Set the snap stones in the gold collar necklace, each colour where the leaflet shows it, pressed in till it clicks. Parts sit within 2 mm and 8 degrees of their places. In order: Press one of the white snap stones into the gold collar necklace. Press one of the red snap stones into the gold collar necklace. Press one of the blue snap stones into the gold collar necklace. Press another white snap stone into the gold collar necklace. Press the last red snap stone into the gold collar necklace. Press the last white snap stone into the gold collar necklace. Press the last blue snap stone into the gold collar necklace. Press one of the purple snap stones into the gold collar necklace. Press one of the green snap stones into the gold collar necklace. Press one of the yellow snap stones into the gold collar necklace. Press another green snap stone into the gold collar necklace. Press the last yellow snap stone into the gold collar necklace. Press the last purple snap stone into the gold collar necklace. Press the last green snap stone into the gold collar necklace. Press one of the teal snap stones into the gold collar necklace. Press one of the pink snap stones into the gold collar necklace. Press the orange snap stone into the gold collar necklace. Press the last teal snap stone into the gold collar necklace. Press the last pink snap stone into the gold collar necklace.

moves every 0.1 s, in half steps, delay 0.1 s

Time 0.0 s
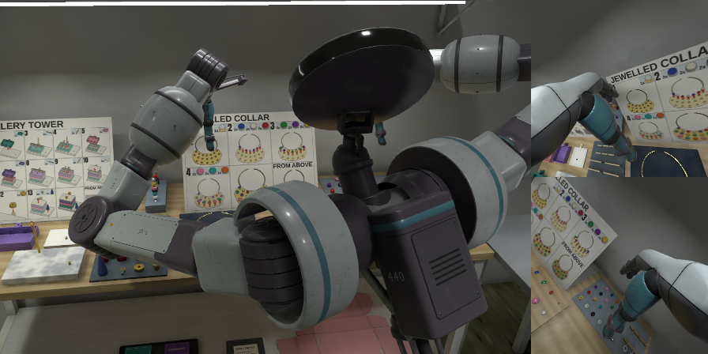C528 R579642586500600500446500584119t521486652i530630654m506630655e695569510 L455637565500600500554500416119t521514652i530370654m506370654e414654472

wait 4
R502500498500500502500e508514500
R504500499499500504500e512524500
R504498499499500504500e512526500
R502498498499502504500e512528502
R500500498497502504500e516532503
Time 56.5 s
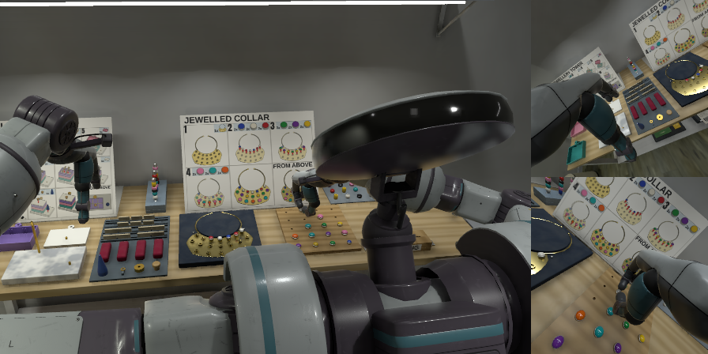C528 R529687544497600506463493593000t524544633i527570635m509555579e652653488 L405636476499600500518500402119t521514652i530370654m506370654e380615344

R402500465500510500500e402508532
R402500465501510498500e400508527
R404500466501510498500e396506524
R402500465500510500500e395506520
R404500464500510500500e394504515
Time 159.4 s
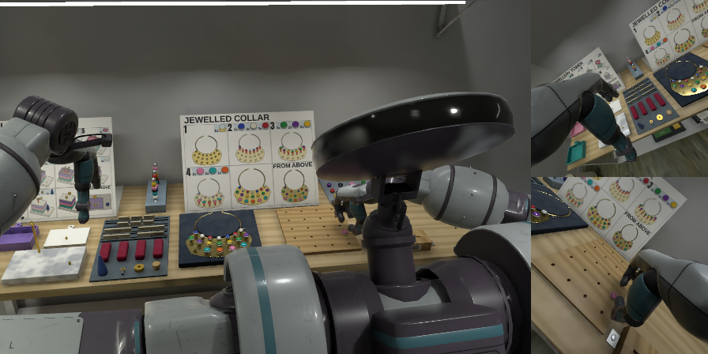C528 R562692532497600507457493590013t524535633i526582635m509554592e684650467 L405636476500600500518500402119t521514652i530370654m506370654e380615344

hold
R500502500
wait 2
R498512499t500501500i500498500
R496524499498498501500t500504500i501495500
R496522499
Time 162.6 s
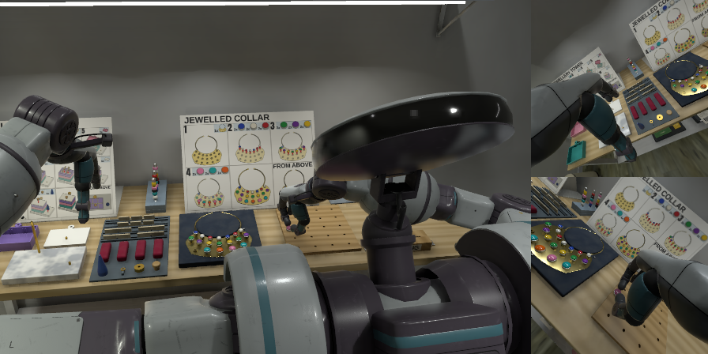C528 R519687522497600506456493590002t524540634i528571636m509555579e647656490 L405636476499600500518500402119t521514652i530370654m506370654e380615344

R391500473e386506530
R391498473e388504524
R391500473e388504518
R393500474e389502514
R393500474502500501500e390500508
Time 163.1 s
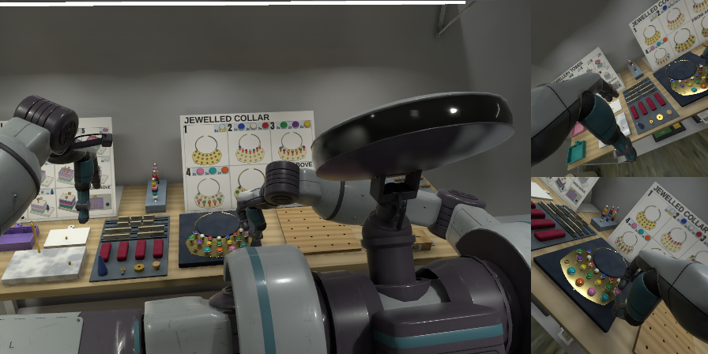C528 R491686515497600506456493590002t524540634i528571636m509555579e618658497 L405636476499600500518500402119t521514652i530370654m506370654e380615344

R397500475e394500503
R405502477e403498499
R420506481e421500495
R436506485e438500494
R457510491
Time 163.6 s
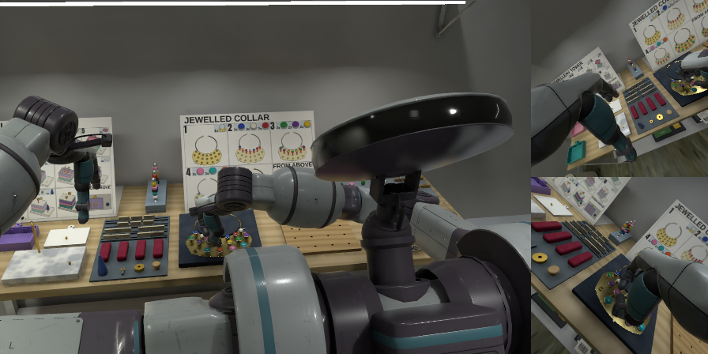C528 R466687508497600506456493590002t524540634i528571636m509555579e592658498 L405636476499600500518500402119t521514652i530370654m506370654e380615345

R475516493
R490514497
R496510499
hold
R500502500
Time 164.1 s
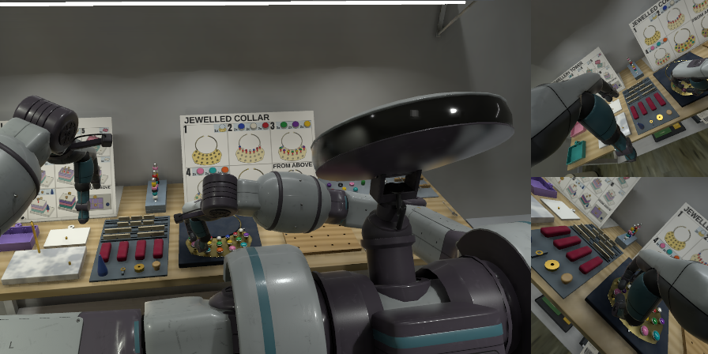C528 R459690507497600506457493590002t524540634i528571636m509555579e586659496 L405636476500600500518500402119t521514652i530370654m506370654e380615344

hold
hold
R502502501
R502508501
R501512502
R501512502
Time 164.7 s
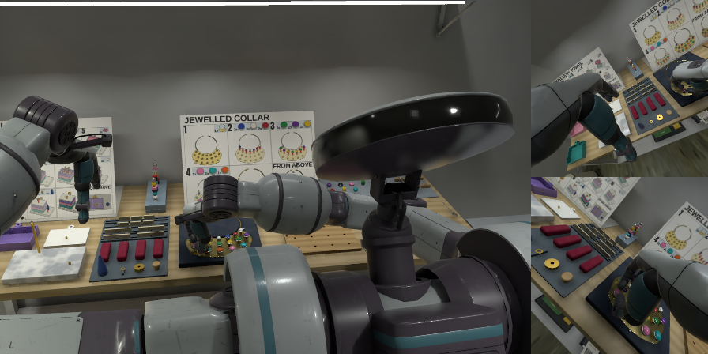C528 R459691507496600507456492590002t524540634i528571636m509555579e586660496 L405636476500600500518500402119t521514652i530370654m506370654e380615344

R500512500
R500512500
R500512500
R500516500
R500500500
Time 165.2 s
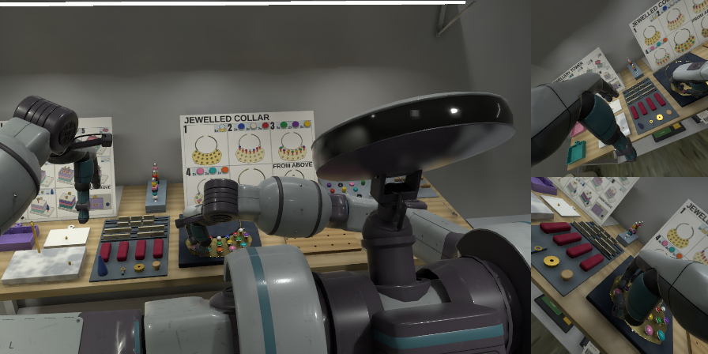C528 R459693507496600507457492590002t524541633i528571636m509555579e586661496 L405636476499600500518500402119t521514652i530370654m506370654e380615344

hold
hold
hold
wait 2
R500498500t502507498m500501500
R501494498t501503499i500496498
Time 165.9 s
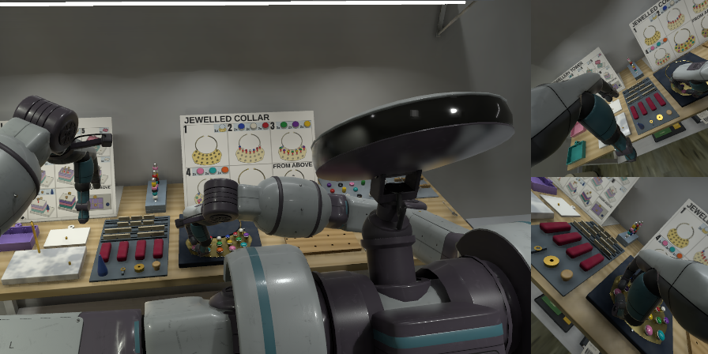C528 R459693507496600507456493590002t524541633i528571636m509555579e586661496 L405636476500600500518500402119t521514652i530370654m506370654e380615344

R501482498t500499500i500501500m500499500
R502468501m500499500
R507448512498492499500t500497500i500503500m500499501
R514434526498484499500t500495500i499507500m500499507e523458516
R523422547500474500500t500493500i499509499m500499510e542448520
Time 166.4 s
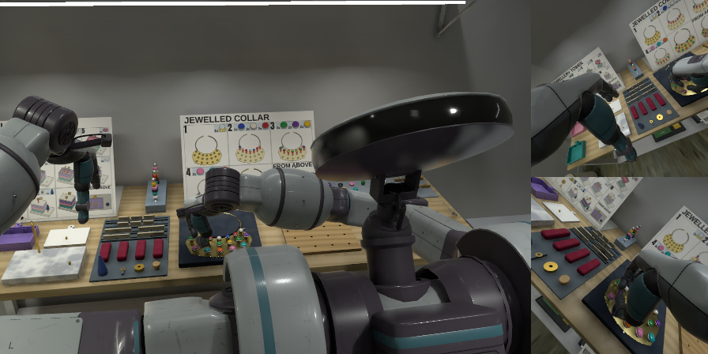C528 R460685508496600506453493588004t525539633i528572636m509555579e587659497 L405636476500600500518500402119t521514652i530370654m506370654e380615344

R530422560500466500500t499491501i498511500m500500510e555450519
R536426568500462500500t499490500i498511499m500501507
R534436567498462499500t500492501
R530446560498466501500t500497499m500500502
R524458548499474502500i500502500
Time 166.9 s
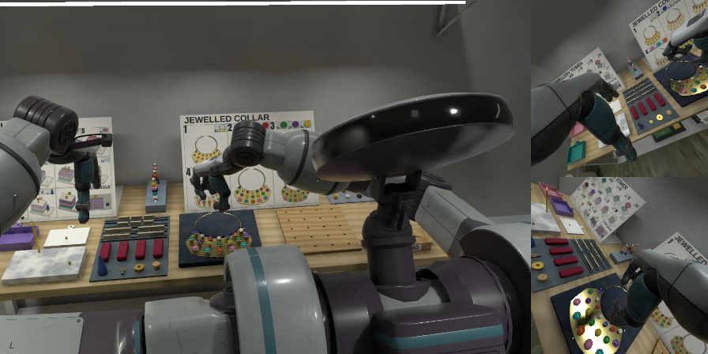C528 R468667524496600505429494570024t524527634i525587635m509554592e599647501 L405636476500600500518500402119t521514652i530370654m506370654e380615344

R518472534499482502500t500501499
R511484522499488502500m500500501
R505492512500494500500
R501498504500498500500
hold
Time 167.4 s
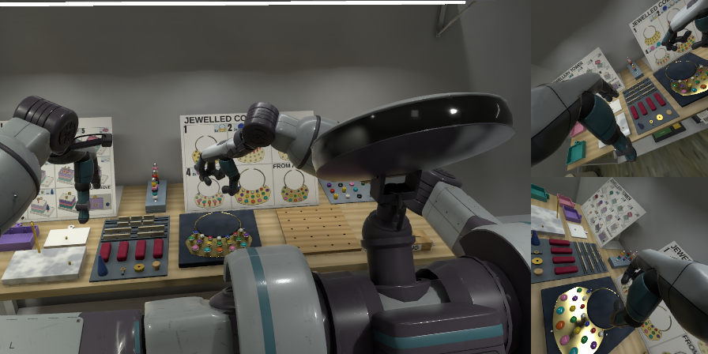C528 R471661530495600504421493561023t524528633i525589635m509554593e604644501 L405636476500600500518500402119t521514652i530370654m506370654e380615344

hold
hold
hold
hold
hold
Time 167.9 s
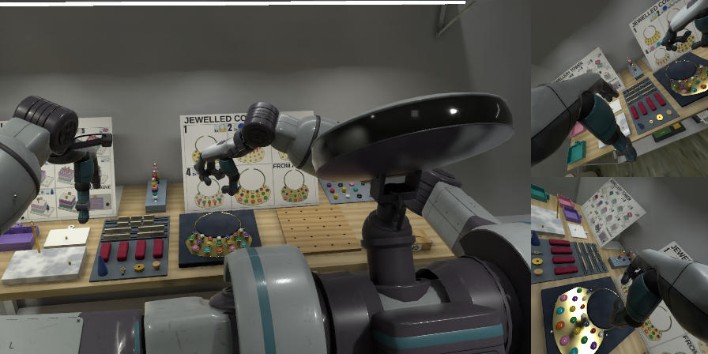C528 R471662530495600504421493561023t524528633i525589635m509554593e604644501 L405636476500600500518500402119t521514652i530370654m506370654e380615344

hold
hold
hold
hold
hold
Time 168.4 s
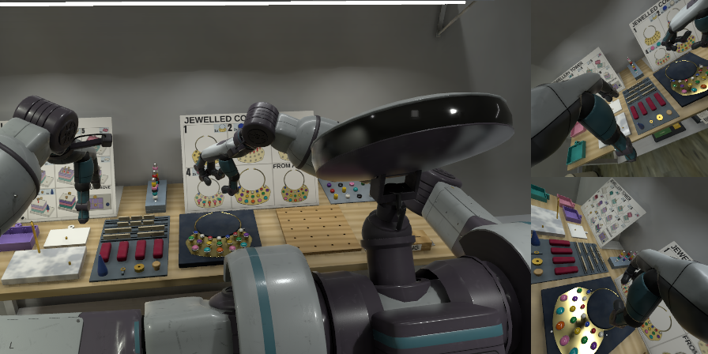C528 R471662530495600504421493561023t524528633i525589635m509554593e604644501 L405636476500600500518500402119t521514652i530370654m506370654e380615344

done
